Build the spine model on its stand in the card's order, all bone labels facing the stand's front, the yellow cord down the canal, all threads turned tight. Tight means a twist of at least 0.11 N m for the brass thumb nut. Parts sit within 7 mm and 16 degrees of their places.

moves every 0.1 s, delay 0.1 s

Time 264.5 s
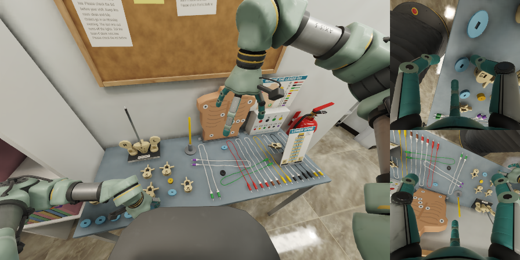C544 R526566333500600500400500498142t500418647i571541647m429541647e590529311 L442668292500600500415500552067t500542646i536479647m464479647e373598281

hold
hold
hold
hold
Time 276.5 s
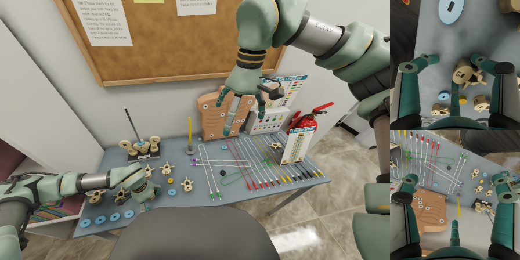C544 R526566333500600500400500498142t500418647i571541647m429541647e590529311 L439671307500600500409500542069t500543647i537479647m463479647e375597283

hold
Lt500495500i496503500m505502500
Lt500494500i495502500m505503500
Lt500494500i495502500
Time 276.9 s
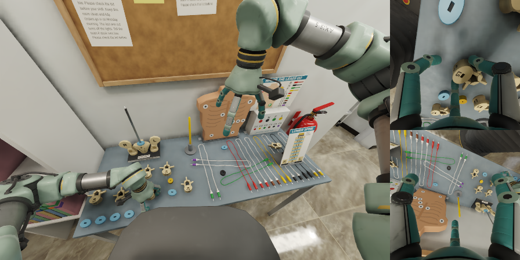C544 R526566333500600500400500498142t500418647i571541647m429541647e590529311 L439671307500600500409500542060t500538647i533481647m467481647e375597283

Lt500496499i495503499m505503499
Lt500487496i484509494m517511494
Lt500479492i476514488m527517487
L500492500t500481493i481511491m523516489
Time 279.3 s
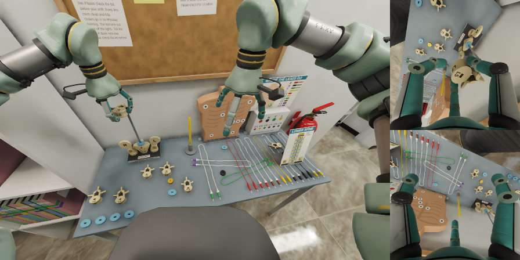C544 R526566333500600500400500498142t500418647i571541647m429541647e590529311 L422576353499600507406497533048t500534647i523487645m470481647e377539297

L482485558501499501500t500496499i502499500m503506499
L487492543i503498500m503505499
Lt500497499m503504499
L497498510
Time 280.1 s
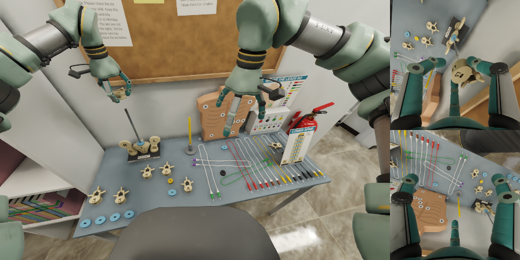C544 R526566332500600500400500498142t500418647i571541647m429541647e590529311 L416571372498600507405496532048t500534647i524486645m470481647e391532305

L501499499t500493498i499500499m506508497
L501506498502500500500t500495499i504498501m503507498
L500518498504499500500t500496499i505497502m502507499
L500528497i503498501m503508499
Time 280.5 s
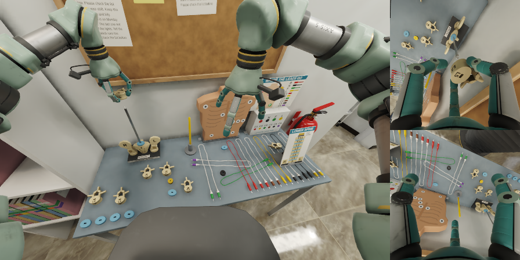C544 R526566332500600500400500498142t500418647i571541647m429541647e590529311 L416572373498600508405496532047t500534647i522487644m470480647e390532305

L500531497503499499500t500494498i499500500m506509498
L500527498t500492498i497502499m509510497
L500522498i496503499m510510497
L501519499t500491498
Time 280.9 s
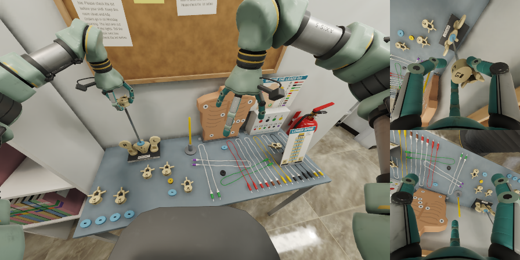C544 R526566332500600500400500498142t500418647i571541647m429541647e590529311 L416582372499599511405495531048t500534647i522487645m470481647e386539304

L501520498t500492498m508509497
L501525498504500501500t500493498i501499500m506509497
L500531497509500502500t500495499i503498501m504508498
L500535497516500504500t500496499i505497501m503506499
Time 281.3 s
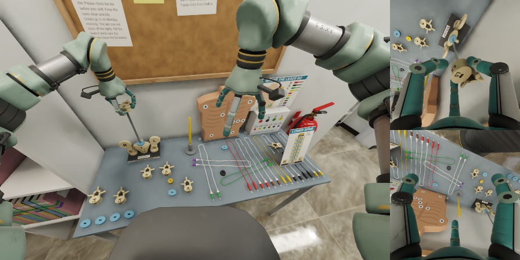C544 R526566332500600500400500498142t500418647i571541647m429541647e590529311 L416589372499599513405495531046t500534647i521488644m471481647e384544304

L500535496520500504500
L501536496522500504500
L502540496521500504500t500494499i499501500m506508498
L502549497517500503500t500492498i496502499m508510497
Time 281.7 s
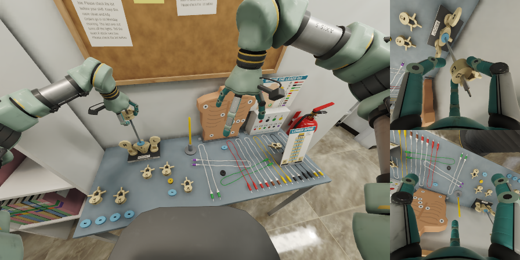C544 R526566332500600500400500498142t500418647i571541647m429541647e590529311 L416601372494594533406484529050t500534647i525486645m470481647e377555299

L502558498i495503499m509510497
L501565498i497502499m508509497
L501569498502500500500t500494499i501500500m506508498
L501569498t500495499i503498501m504507498
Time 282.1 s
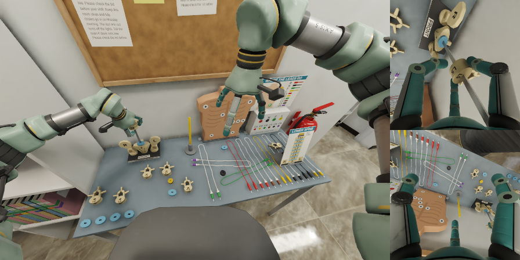C544 R526566333500600500400500498142t500418647i571541647m429541647e590529311 L416619373492590544406479527046t500534647i521488644m471481647e373567294

L501568498t500496499i504497501m503506499
L501560498t500497499i504497501m502505499
L501548498m502504499
L501532498t500496499m503505499
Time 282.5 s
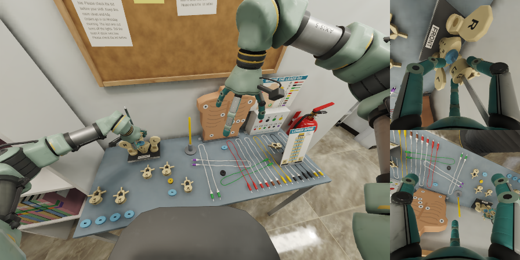C544 R526566332500600500400500498142t500418647i571541647m429541647e590529311 L416640373492589544406479527050t500535647i525485645m470481647e375579293

Lt500493498i497502499m507507497
L501506498t500491498i494504499m510509497
Li494504498
Lm509509497
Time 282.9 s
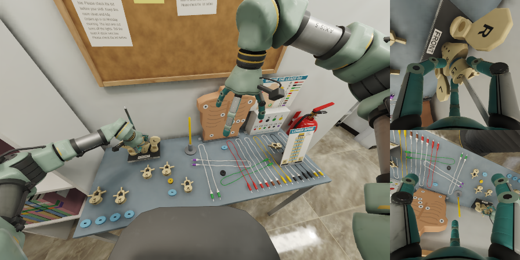C544 R526566332500600500400500498142t500418647i571541647m429541647e590529311 L416647373492589544406479527047t500534647i522487645m471481647e376584292

Lt500493498i501500500m507508498
Lt500495499i502499501m504506499
Lt500498500i501499501m502502500
Lt500501500m500499500
Lt500502500i501499500m499499500
Lt500503500i503499500m498498500
Lt500504500i504498500m497498500
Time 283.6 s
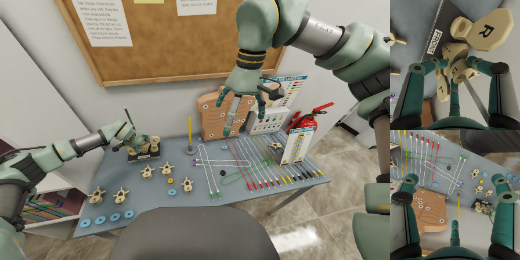C544 R526566333500600500400500498142t500418647i571541647m429541647e590529311 L416647372492589544406479527049t500536647i521488645m469481647e376584292

Lt500506499i511494501m494497499
Lt500504499i511493501m496499499
Li510494502
hold
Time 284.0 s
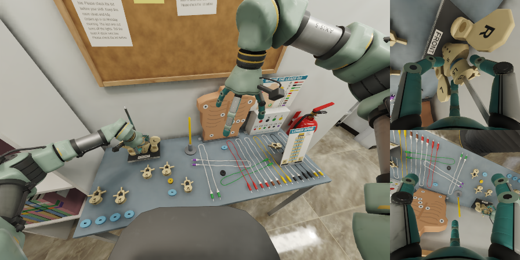C544 R526566332500600500400500498142t500418647i571541647m429541647e590529311 L416647372492589544406479527063t500542646i530483645m464478647e376584292

Lm500501500
hold
L501497497
L503491487
L507485473499500500500
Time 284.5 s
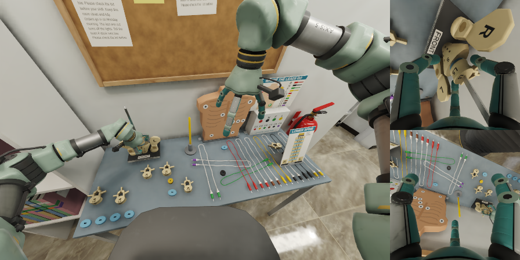C544 R526566332500600500400500498142t500418647i571541647m429541647e590529311 L416647372492589544406479527067t500542646i535480647m464479646e376584292

L520488457496501500500e491490494
L533496444491502500500
L546507438484505499500
L553514437478507498500
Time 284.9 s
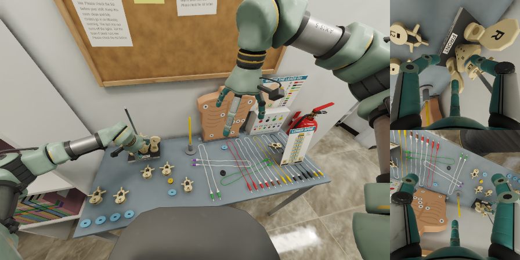C544 R526566332500600500400500498142t500418647i571541647m429541647e590529311 L422644359493591540406480529067t500542646i535480647m464479646e373582290

L557520438474509498500
L559522438473510498500
L559523438476511498500
L559523437480511498500
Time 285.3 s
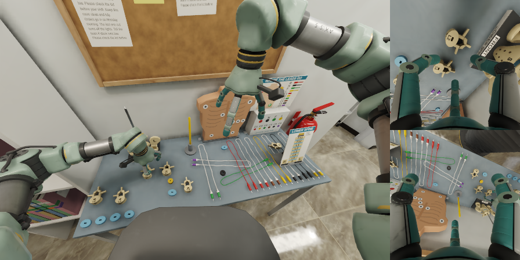C544 R526567333500600500400500498142t500418647i571541647m429541647e590529311 L440651339498599515409491541067t500542646i536480647m464479646e379584295

L557523438487510498500
L554523441493508499500
L549521447497505499500
L541517455499503499500
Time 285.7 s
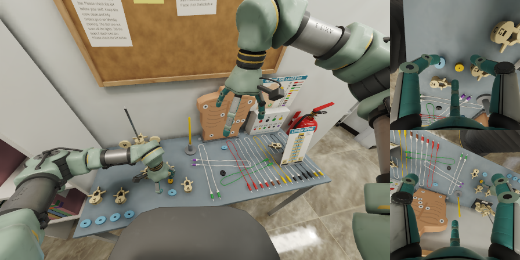C544 R526567332500600500400500498142t500418647i571541647m429541647e590529311 L457659320500600501414499551067t500542646i536480647m464479646e389591301

L528510470
L515505483
hold
hold
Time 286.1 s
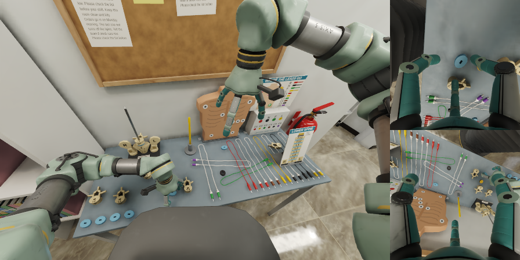C544 R526567333500600500400500498142t500418647i571541647m429541647e590529311 L466662311500600501415500553067t500542646i536480647m464479646e396598302

L500499498500501500500
hold
L500506498
L499518497
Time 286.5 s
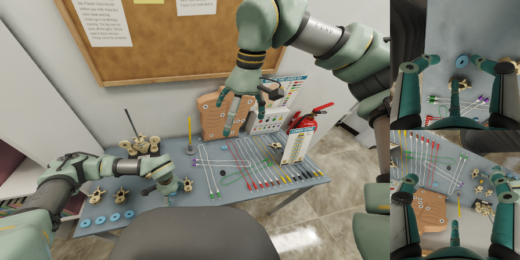C544 R526567333500600500400500498142t500418647i571541647m429541647e590529311 L466663310500600500415500553067t500542646i536480647m464479646e397598302

L499526496
L498525496e502512494
L499519499500499500500
L500513502
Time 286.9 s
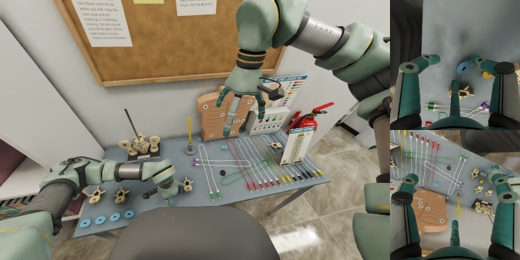C544 R526566333500600500400500498142t500418647i571541647m429541647e590529311 L466670309500600500415500553067t500542646i536480647m464479646e397602300

L500509504
hold
hold
hold
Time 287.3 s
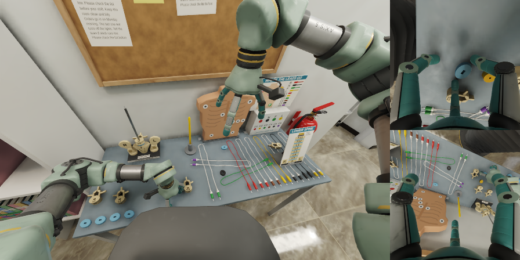C544 R526566333500600500400500498142t500418647i571541647m429541647e590529311 L466673310500600500415500553067t500542646i536479647m464479646e397603300

hold
Lt500492500i495503500m504502500
Lt500490500
Lt500496500m504502500
Lt500496500i495503500m504502500
